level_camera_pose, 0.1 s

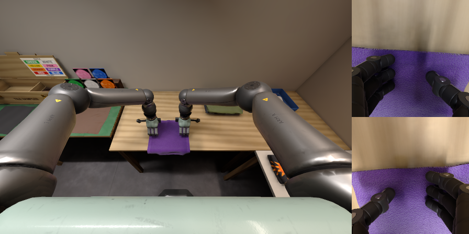R 55 708 437, 1 100 0, -1 0 -100, 45, tips 0 -32 145, 23 31 146, 0 31 147, -23 30 146. L -148 708 432, -1 100 -1, 1 1 100, 45, tips 0 32 144, 23 -31 146, 0 -30 146, -23 -31 147. Base. Head 0 52. Camera 1488, 0 79 61, 100 0 0
R514677359501600500499500400045t500500500i500500500m500500500r500500500 L463677358499600499501501600045t500500500i500500500m500500500r500500500 B500500500 E500500

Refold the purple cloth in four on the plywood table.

R514677360501600500499500400045i500500501m500499500r500500501 L463677359499600500501500600045t500501501i500501501r500501500
